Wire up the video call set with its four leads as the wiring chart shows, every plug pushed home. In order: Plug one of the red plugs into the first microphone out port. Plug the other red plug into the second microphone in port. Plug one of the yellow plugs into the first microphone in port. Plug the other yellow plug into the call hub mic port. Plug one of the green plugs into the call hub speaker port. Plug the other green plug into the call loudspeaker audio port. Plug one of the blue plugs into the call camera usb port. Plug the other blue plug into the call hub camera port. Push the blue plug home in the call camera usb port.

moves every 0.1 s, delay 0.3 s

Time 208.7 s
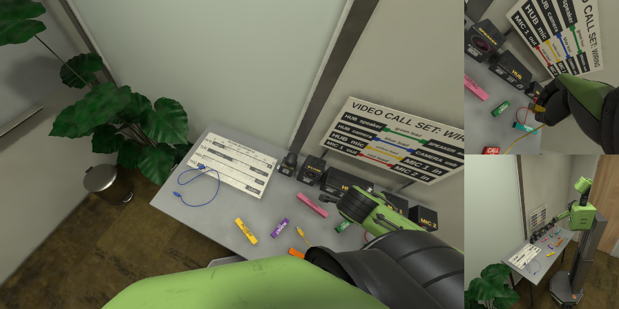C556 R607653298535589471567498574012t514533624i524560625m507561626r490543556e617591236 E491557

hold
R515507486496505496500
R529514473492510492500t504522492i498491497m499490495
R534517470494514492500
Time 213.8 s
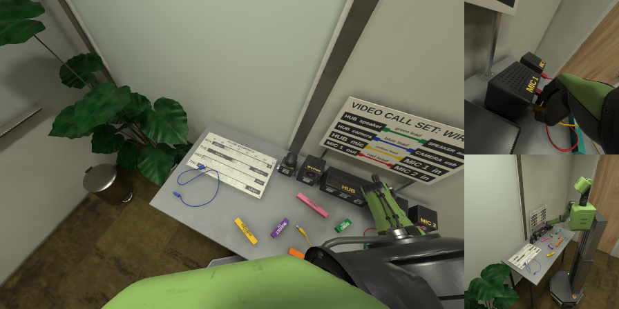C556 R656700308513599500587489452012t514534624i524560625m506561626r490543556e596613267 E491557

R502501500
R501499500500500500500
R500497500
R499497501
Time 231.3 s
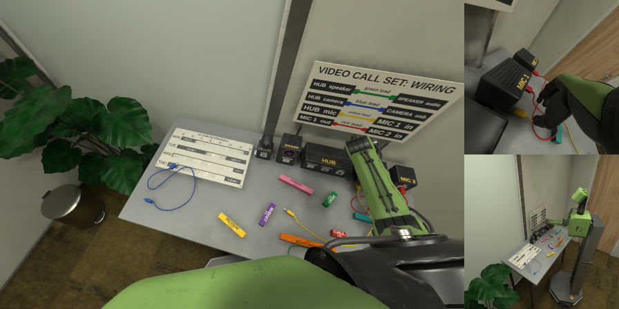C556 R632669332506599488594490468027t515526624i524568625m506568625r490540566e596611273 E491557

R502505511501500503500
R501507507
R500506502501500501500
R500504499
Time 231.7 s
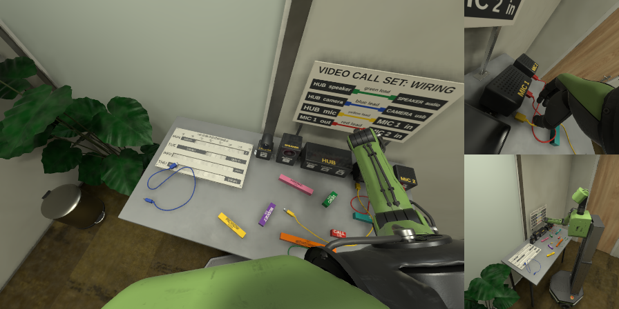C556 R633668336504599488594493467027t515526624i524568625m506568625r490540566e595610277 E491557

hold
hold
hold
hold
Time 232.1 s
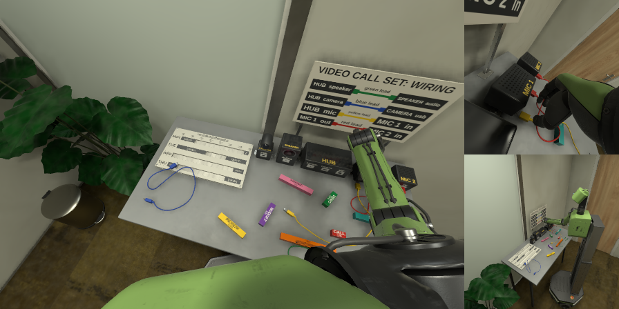C556 R633670337503599488594494467027t515526624i524568625m506568625r490540566e595610278 E491557

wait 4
Rm498506500
Rm498508502
Rm498508502
Rm499508501
Rm500507500
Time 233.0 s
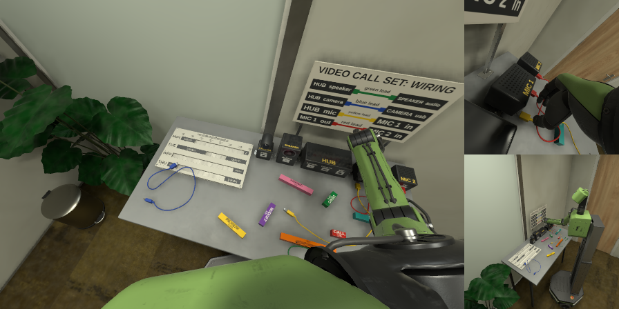C556 R633670337503599488594494467030t515526624i524568625m505573626r490540566e595610278 E491557

Rm500507500
Rm500507500
Rm500507499
Rm500506499
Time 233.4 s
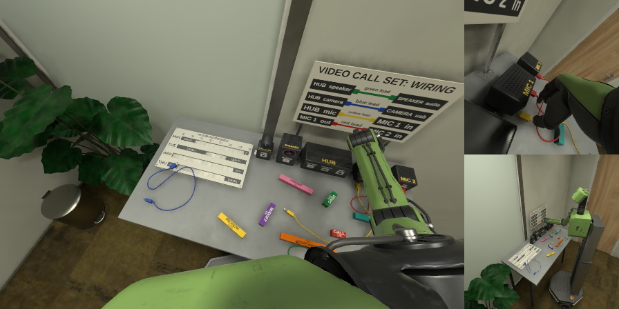C556 R633670337503599488594494467035t515525624i524568625m504582627r490540566e595610278 E491557

Rm500507499
Rm500507499
hold
Rm502496500
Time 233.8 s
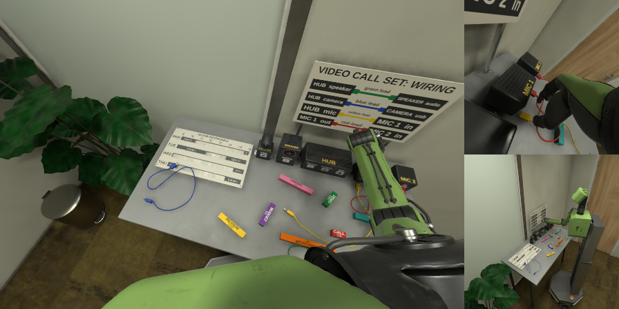C556 R633670337503599488594494467039t515525624i524568625m504590626r490540566e595610278 E491557

R500502501499501501500m502488500
R500504501499502502500m502488500
R499506501m501488500
R500506500m500488500
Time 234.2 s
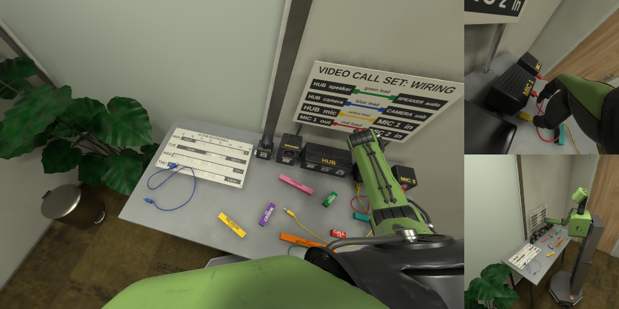C556 R633670337502599488594494467038t515525624i524568625m506590626r490540566e594610279 E491557

R500506499m500488500
R500506499501500500500i500499500m500500499
R500508500501500501500t501508498i500496499m500500499r500500499
R500512499501499501500t500500499i500499500m500499500r501500500
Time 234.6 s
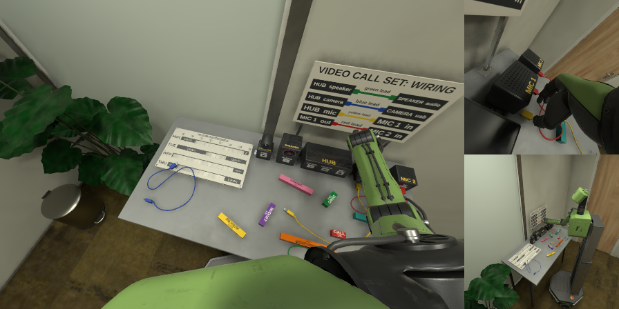C556 R633673337500599488594495466030t515525624i524568625m506574626r490540566e593610280 E491557

R499514500501499501500t500507498i500496499m500492499r500500499
R500515499501500502500t501512497i499494498m500490498r500500497
R500515500502500501500t502517495i499491497m500490497
R500515500502499501500t500493502i500505501m500500501r500500502
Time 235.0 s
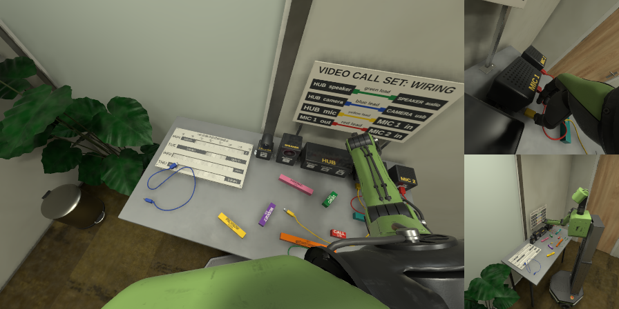C556 R633678336499599489594497466025t515529623i524566625m506572625r490540565e592611280 E491557

R500513499501499501500r500500503
R500509500501500501500
R500505500
hold
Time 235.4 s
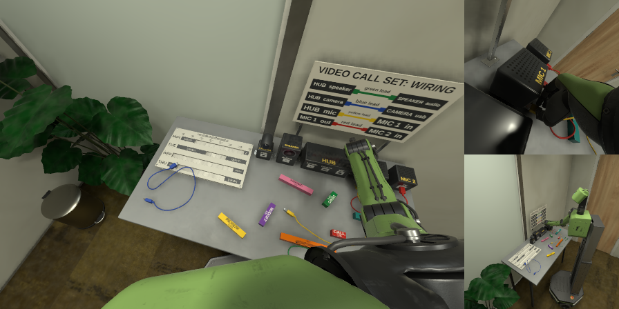C556 R633684336497600491594500467019t516532623i523565625m506567624r490540565e590612281 E491557

hold
hold
Rt500504500i500496500m500496500
Rt500505500
Ri500495500m500496500
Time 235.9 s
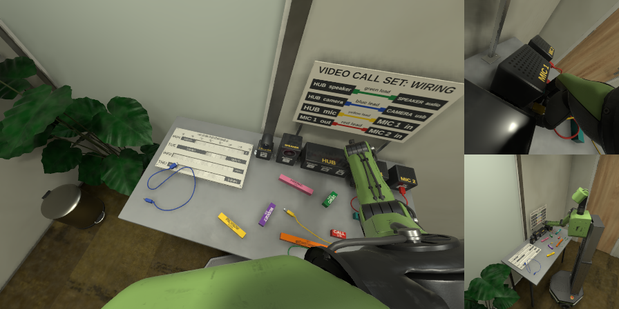C556 R633685336496600492594501467027t515526624i523568625m506568625r490540566e590612281 E491557

Rt500504500i500495500m500496500
Rt500503500i500495500m500496500
Rt499503500i500495500m500496500
Rt499499500i501500500m500495500
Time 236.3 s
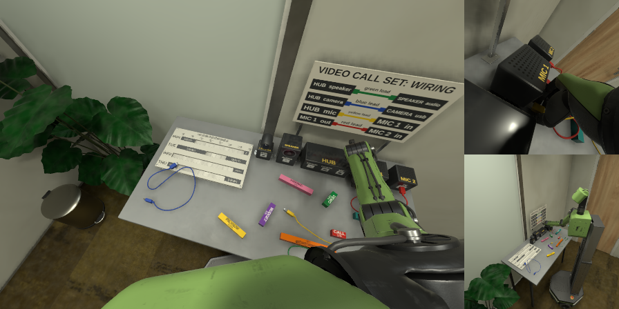C556 R633685336496600492594501467017t516531624i523563625m506563625r490540566e590612281 E491557

Rt500505498i500498499m500498499
Rt502514496i499494498m500496498r500500497
Rt503522493i498490497m499493496
Rt502521493m499491496r500500497
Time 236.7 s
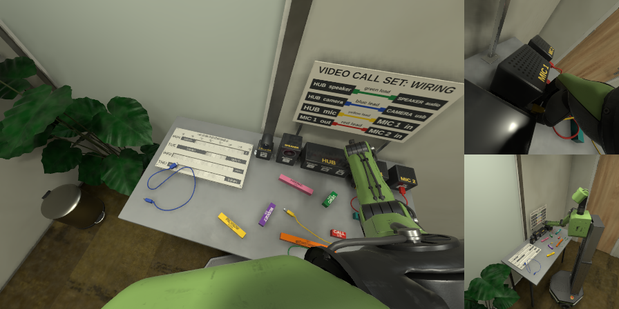C556 R633685336496600492594501467015t515530625i524560625m506560626r490540566e590612281 E491557

Rt502520493i498489496m499490496r500500497
Ri498488496
Rr500500497
Rt502520493r500501497
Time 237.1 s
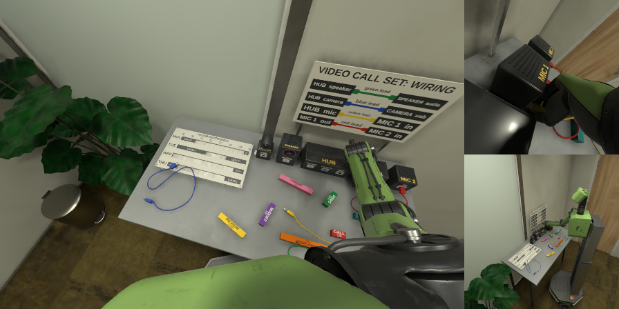C556 R633685336496600492594501467012t515534624i524560626m506561625r490540562e590612281 E491557

R499499500
R499496498500500499500r500501497
R498492496499500498500
R498488495499500498500
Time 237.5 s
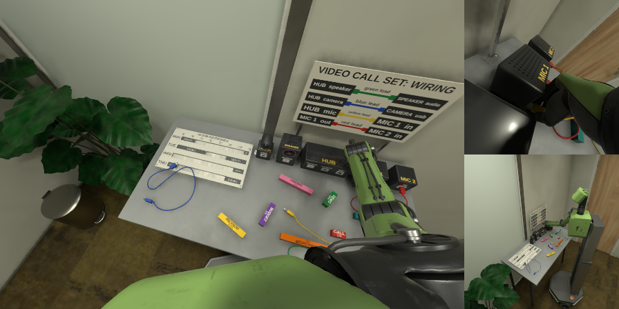C556 R633685336496600492594501467012t515533624i524560626m506560625r490541559e590612281 E491557

R498485495498500498500r500501499
R498486495498500498500
R498488495499500498500
R499493497
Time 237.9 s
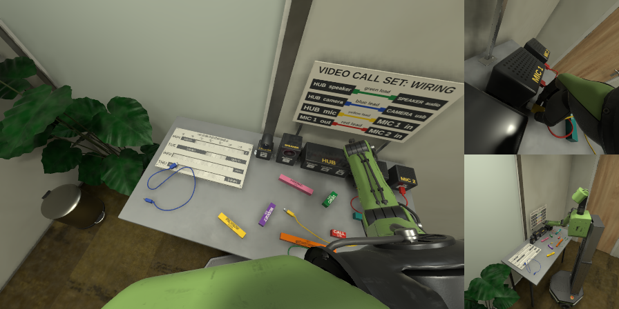C556 R632681335500600490594497467012t515533624i524560626m506560625r490542557e592612278 E491557

hold
hold
hold
R496487492498501498500
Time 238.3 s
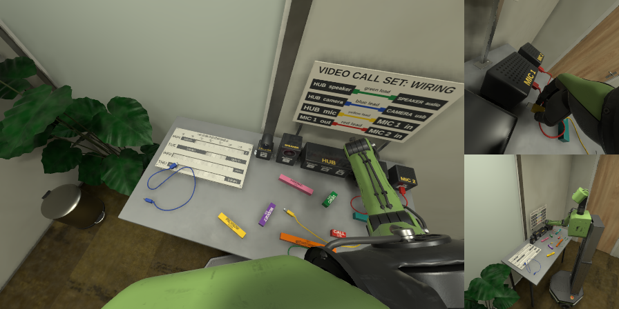C556 R632677333502599489594495467012t515533624i524560626m506560625r490543556e593612276 E491557

R491476483496503496500
R487481475497502495500
R486492471498501495500
R491498480
R497499493
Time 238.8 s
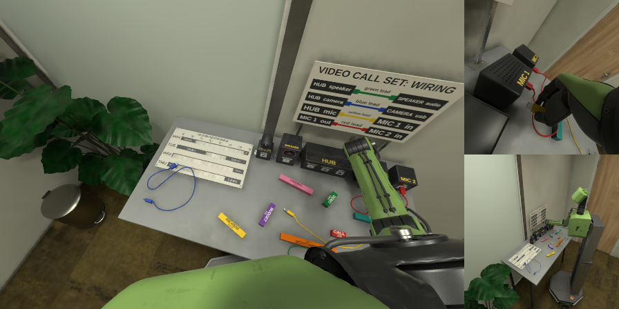C556 R630671328506599486593489465012t515533624i524560626m506560625r490543556e596613269 E491557

hold
hold
hold
B500500499
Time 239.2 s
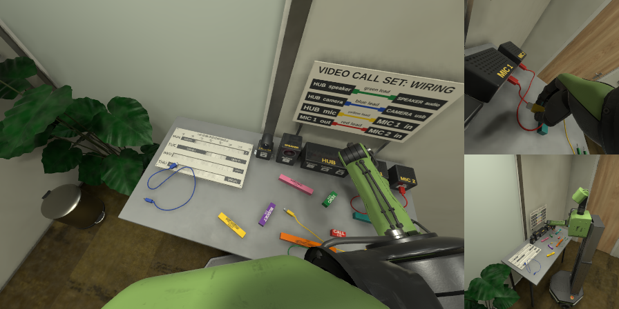C556 R627670322510598485592485465012t515533624i524560626m506560625r490543556e597613265 E491557

B500500495
B500500490
B500500490
hold
